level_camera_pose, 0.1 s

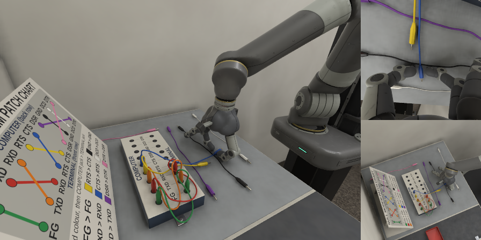R 127 381 497, -2 100 6, -58 -6 81, 19, tips 0 -22 158, 30 124 158, 0 20 160, -30 124 158. Base. Camera 1213, 1 46 89, 100 -1 0
R532595374498600506442494581019t500500500i500500500m500500500r500500500 B500500500

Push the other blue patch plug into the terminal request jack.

R532597374497600505442494581019i500501499
